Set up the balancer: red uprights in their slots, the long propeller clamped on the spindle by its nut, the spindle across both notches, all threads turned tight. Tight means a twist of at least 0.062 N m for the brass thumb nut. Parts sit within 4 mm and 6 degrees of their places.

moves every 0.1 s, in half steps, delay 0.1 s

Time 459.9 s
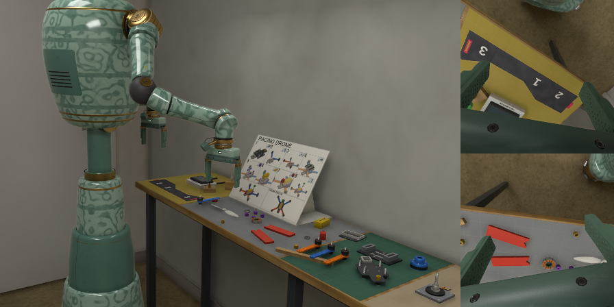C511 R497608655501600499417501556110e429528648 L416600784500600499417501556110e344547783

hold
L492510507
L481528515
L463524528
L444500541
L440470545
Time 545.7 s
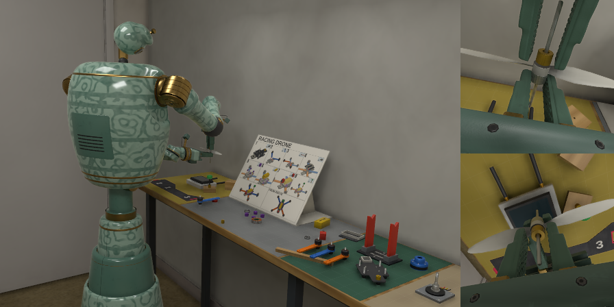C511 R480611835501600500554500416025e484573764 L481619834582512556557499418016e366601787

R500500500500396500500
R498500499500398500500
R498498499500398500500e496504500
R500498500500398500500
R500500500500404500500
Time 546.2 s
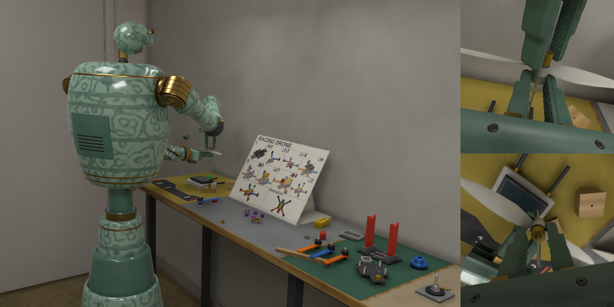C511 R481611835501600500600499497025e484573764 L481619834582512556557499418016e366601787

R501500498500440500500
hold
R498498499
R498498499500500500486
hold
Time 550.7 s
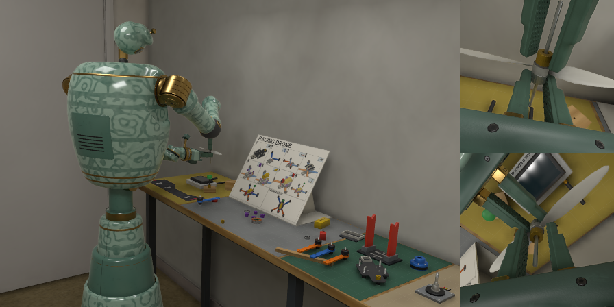C511 R480611835500600501496499600024e481575764 L481619834582512557557499418016e367601787

R500500500498456499500
R499498497500418500500e498502499
R499498497500400500500
R500500500500396500500
R500500500500398500500
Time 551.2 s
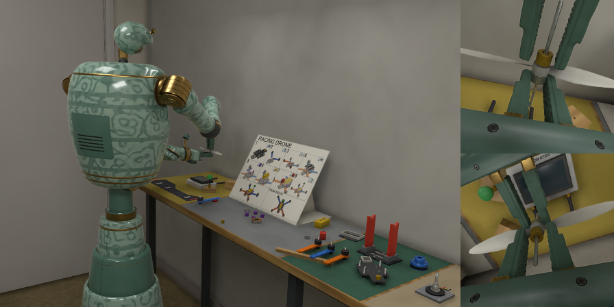C511 R480612835501600500446500584024e481575765 L481619834582512557557499418016e367601787

R500500500500398500500
R501498498500398500500
R501498498500398500500
R501500498500396500500
R498500499500398500500
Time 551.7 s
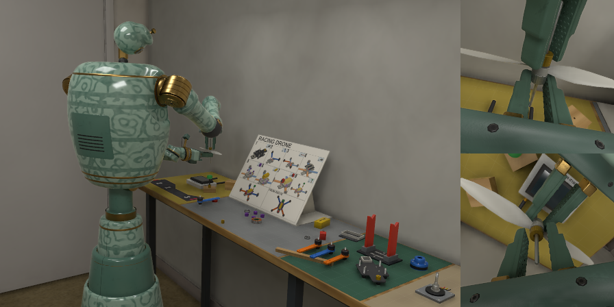C511 R481612835501600500400501502024e482574764 L481619834582512557557499418016e367601787

R498498499500398500500
R498498499500396500500
R500500500500396500500
R500500500501398498500
R500498500501398498500e498504499
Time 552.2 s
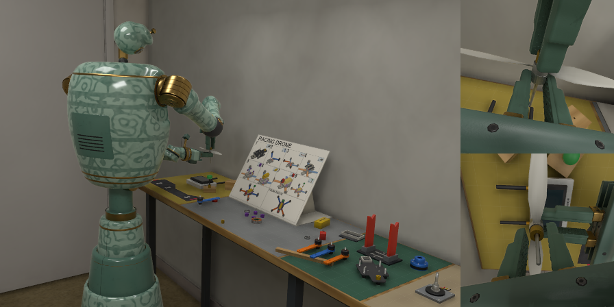C511 R480612835500600500443500418024e483573764 L481619834582512557557499418016e367601787

R498498499500398500500
R498500499500398500500
R501500498500396500500
R501498498500396500500
R500498500500398500500
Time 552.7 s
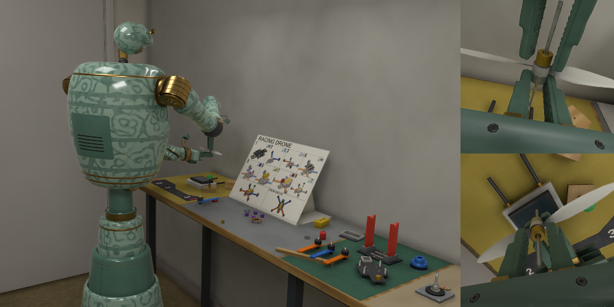C511 R480612835501600500536500407024e484573764 L481619834582512557557499418016e367601787

R500498500500398500500
R498498499500396500500
R498500499500398500500
R500500500500396500500
R501500498500396500500
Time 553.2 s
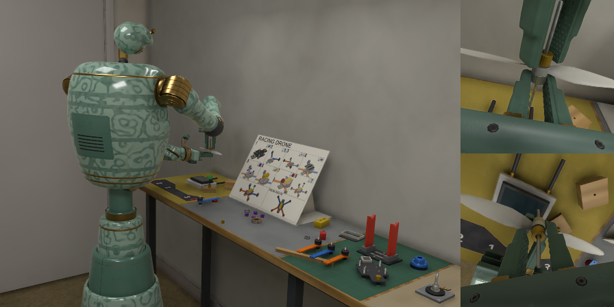C511 R480612835501600500598499478024e484573764 L481619834582512557557499418016e367601787

R499498497502404501500
R498498499502442501500
R500498500500478500500
hold
R498500499500502500487
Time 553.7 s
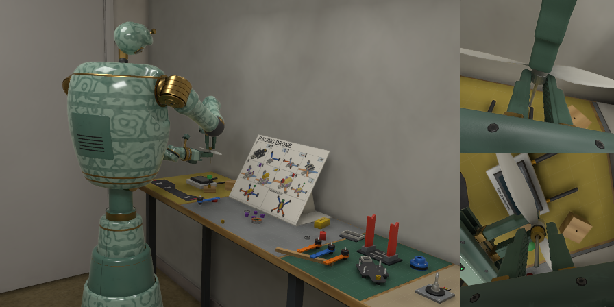C511 R481612835501600501590499543024e485573764 L481619834582512557557499418016e367601787

R498500499500502500500
hold
hold
R500500500500508500495e493504501
R500500500500544500500
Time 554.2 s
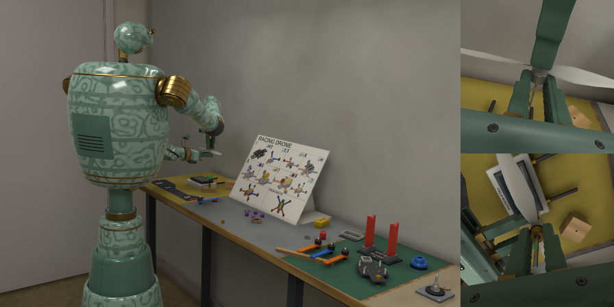C511 R481612835501600500591499542015e485573764 L481619834582512557557499418016e367601787

R498500499500582500500
R498500499500598500500
R498500499500602500500
R498498499500602500500
R498498499500602500500e495504502
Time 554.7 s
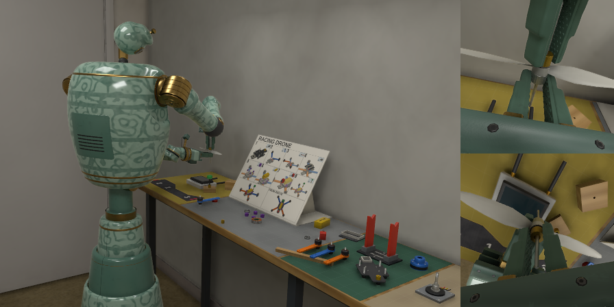C511 R481612835501600501593500463015e484573764 L481619834582512557557499418016e367601787

R498500499500602500500
R498500499500602500500
R498500499500602500500
R498500499499602502500
R498500499499602502500
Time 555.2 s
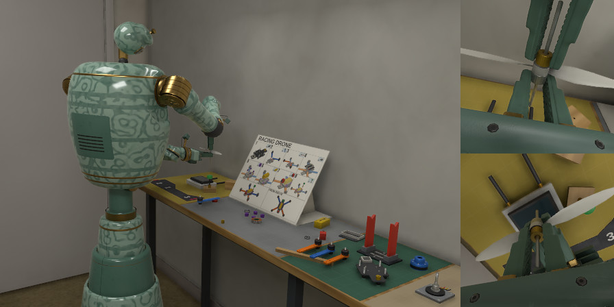C511 R481612835501600501521501402015e484574764 L481619834582512557557498418016e366601787

R498498499498604499500e492502502
R498498499498604499500
R498500499499602502500
R498500499499602502500
R498500499499602502500
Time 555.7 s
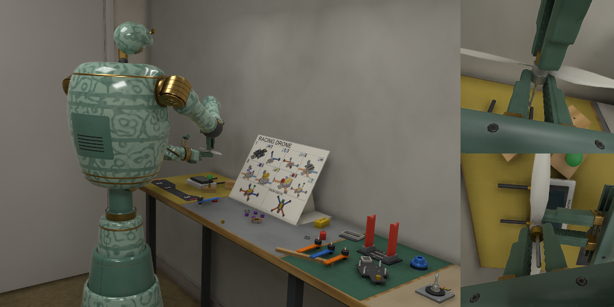C511 R481612835501600501430502428015e483574764 L481619834581512557557498418016e367601787

R497498501499602502500e491500504
R497498501499604502500
R498498499499602502500
R498500499500602500500
R498500499500604500500
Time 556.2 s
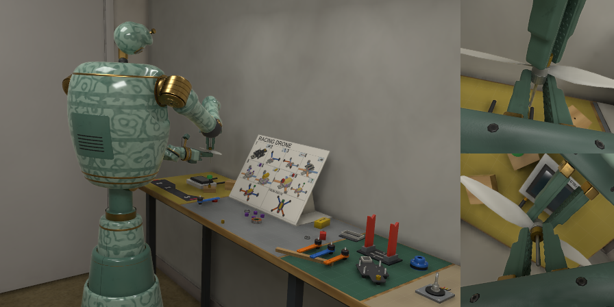C511 R481612835501600500402501518015e482574764 L481619835581512557557499418016e367601787

R498500499500604500500 L499498497
R500498500500602500500e490504502
R500498500500602500500
R500500500500604500500
R500500500500596500500
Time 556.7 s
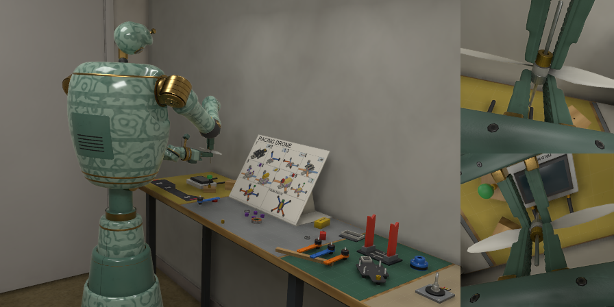C511 R480612835501600500460500592015e481575765 L481619834582512557557498418016e367601787

R500500500500560500500
R500498500500520500500
hold
hold
R500500500498498499510
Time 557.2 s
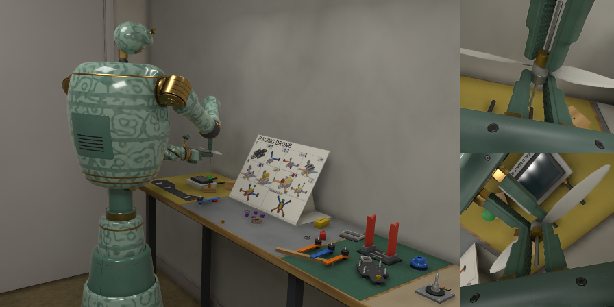C511 R481612835500600501496499600015e480575765 L481619835582512557557498418016e367601787

R498500499498498499509
R499498497500492500500
R501498498500456500500
R501500498500418500500
R500500500500400500500
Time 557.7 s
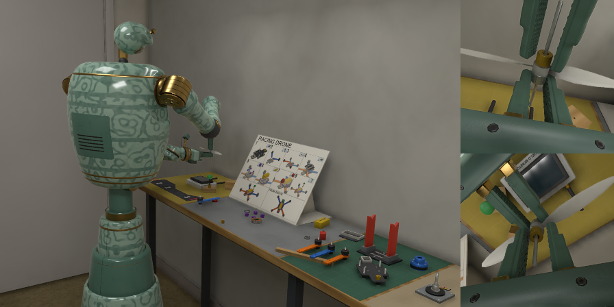C511 R481612835500600500473500596024e481575765 L481619834582512557557499418016e367601787

R500498500500396500500
R498498499500396500500
R498500499500396500500
R501500498500398500500
R501498498500398500500
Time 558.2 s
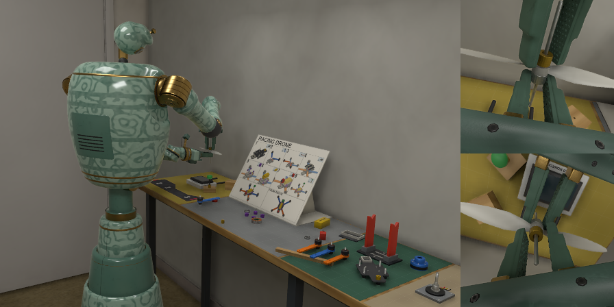C511 R480612835500600500405500531024e482574765 L481619834582512557557499418016e367601787

R500498500501398498500
R498500499500396500500
R498500499500396500500
R500498500500398500500
R500498500500398500500e497502501
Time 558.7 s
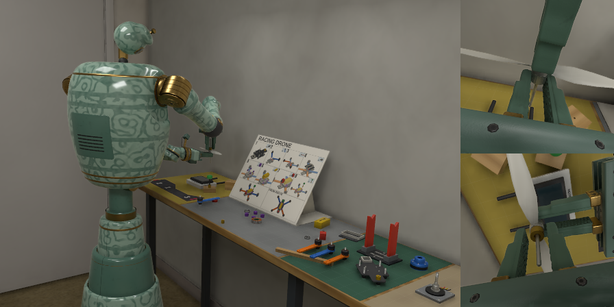C511 R481612835501600500421501438024e483574764 L481619834582512557557499418016e367601787

R498500499500398500500
R498500499500398500500
R500498500500396500500
R501498498500398500500
R501500498501396498500
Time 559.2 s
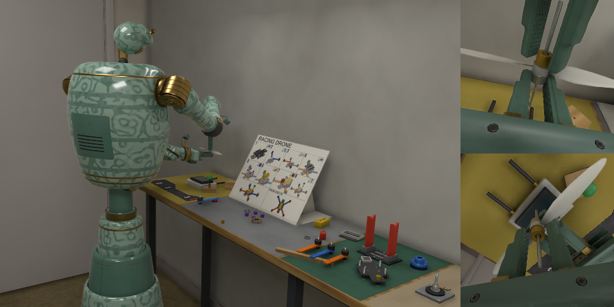C511 R480612835500600500507500400024e483573765 L481619834582512557557499418016e366601787

R500500500501396498500
R498498499500398500500
R498498499500398500500
R500498500500398500500
R500498500500398500500
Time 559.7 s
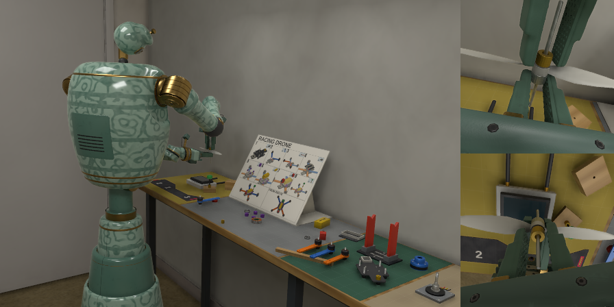C511 R480612835501600500587499451024e484573764 L481619834582512557557499418016e366601787

R500500500500398500500
R498500499500396500500e496504500
R499498497500404500500
R499498497500442500500
R500500500
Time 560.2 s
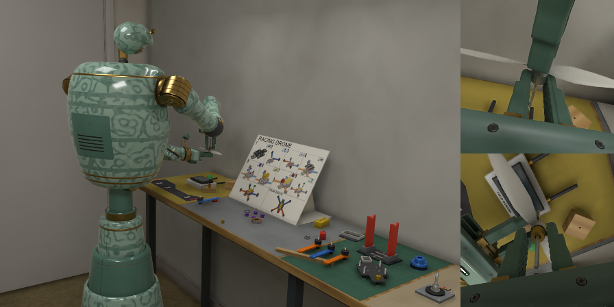C511 R480612835501600500592499539024e484573764 L481619834582512557557499418016e366601787

R500500500
R500498500500500500487
hold
hold
hold
R498500499500508500495
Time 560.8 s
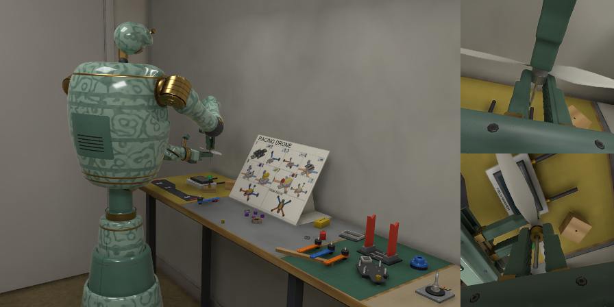C511 R481612835501600500591499542015e484573764 L481619834582512557557499418015e367601787

R498500499500544500500
R498498499500582500500
R500498500500598500500
R500500500502602501500
R498500499500602500500e496504500
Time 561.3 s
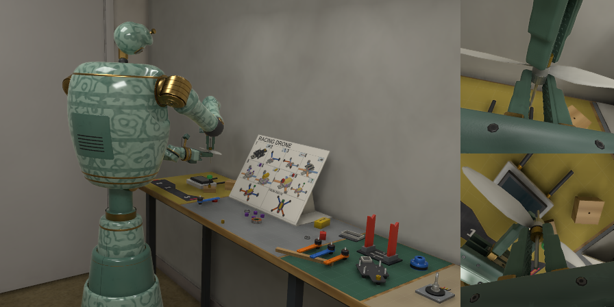C511 R481612835501600500600499492015e484573764 L481619834582512557557499418015e366601787

R498498499500604500500
R498498499500602500500
R498498499500602500500
R500500500500604500500e493502501
R500500500500604500500
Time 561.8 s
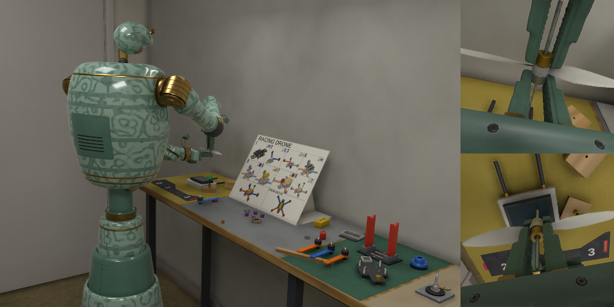C511 R481612835501600501549500413015e484573764 L481619834582512557557498418015e366601787

R498498499497602501500
R498500499497602501500
R498500499500602500500
R498498499500604500500
R498498499499602502500
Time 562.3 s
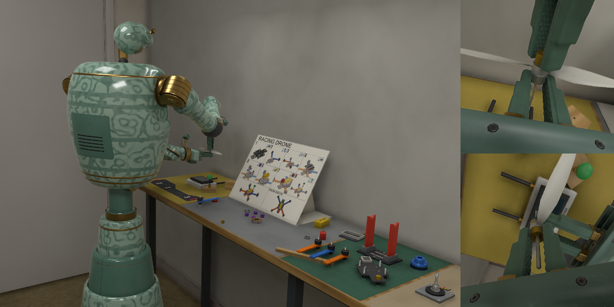C511 R481612835501600501454501411015e483574764 L481619834582512557557498418015e367601787

R498498499499602502500e491502504
R498498499499602502500
R498498499499604502500
R500498500499604502500
R500498500500602500500
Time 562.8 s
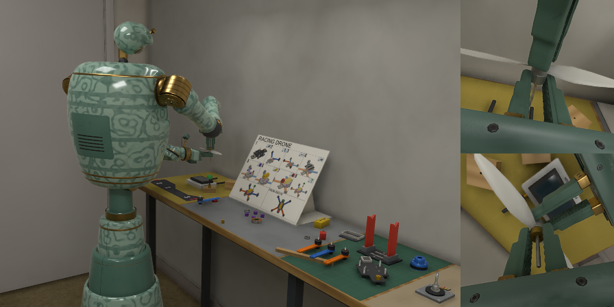C511 R481612835501600500401501489015e482574764 L481619834581512557557499418015e367601787

R500498500500604500500
R498500499500602500500e492506502
R500500500500602500500
R500498500500604500500
R500498500500606500500
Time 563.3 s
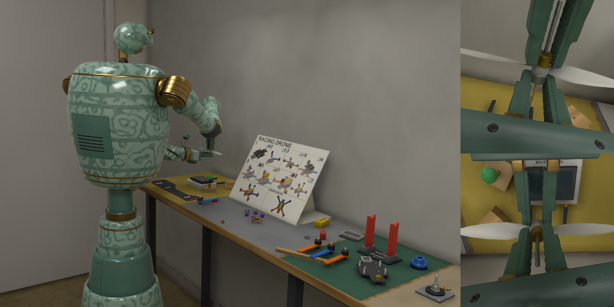C511 R481612835501600500435500576015e481575765 L481619834582512556557499418015e366601787

R498500499500596500500
R498498499500558500500
R498498499500522500500
hold
hold
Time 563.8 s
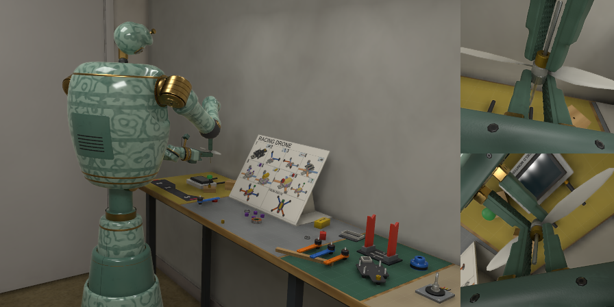C511 R480612835500600500495500600015e481575765 L481619834582512556557498418015e366601787

R500498500500500500519
hold
hold
hold
R498496499
